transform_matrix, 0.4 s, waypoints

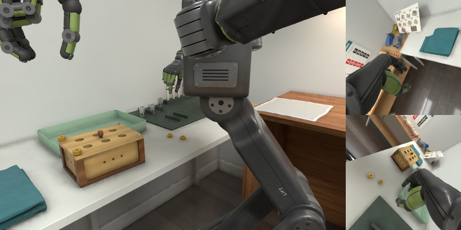R 224 -308 946, 16 6 -99, 31 95 11, 22, tips 15 21 124, 15 73 125, 6 43 74, -10 40 66, -21 39 60. L 206 480 1176, 1 0 -100, -94 -33 -1, 34, tips 15 -22 124, 23 -71 125, 7 -71 125, -10 -41 66, -21 -39 60. Base. Camera -26 768 1192, 22 -92 -31, -97 -22 -3
right matrix: -0.939 0.306 0.156 0.224 0.319 0.945 0.064 -0.308 -0.128 0.110 -0.986 0.946; gripper: 0.022; thumb: 0.015 0.021 0.124; index: 0.015 0.073 0.125; middle: 0.006 0.043 0.074; ring: -0.010 0.040 0.066; little: -0.021 0.039 0.060
left matrix: 0.334 -0.943 0.010 0.206 -0.943 -0.334 0.001 0.480 0.002 -0.009 -1.000 1.176; gripper: 0.034; thumb: 0.015 -0.022 0.124; index: 0.023 -0.071 0.125; middle: 0.007 -0.071 0.125; ring: -0.010 -0.041 0.066; little: -0.021 -0.039 0.060
base: 0.000 0.000 0.000

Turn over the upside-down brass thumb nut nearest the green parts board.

right matrix: -0.970 -0.138 0.200 0.223 -0.124 0.989 0.081 -0.249 -0.209 0.054 -0.976 0.862
left matrix: 0.334 -0.943 0.010 0.206 -0.943 -0.334 0.001 0.480 0.002 -0.010 -1.000 1.177; ring: -0.010 -0.041 0.065
